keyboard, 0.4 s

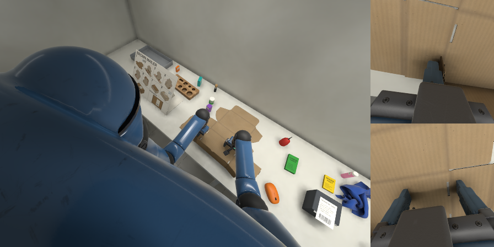R 301 874 310, 6 100 7, 74 0 -67, 93. L 92 859 416, 0 100 0, 72 1 -69, 0. Base. Camera 890, 0 87 50, 100 0 0

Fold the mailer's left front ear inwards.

L> d36 f10 s46
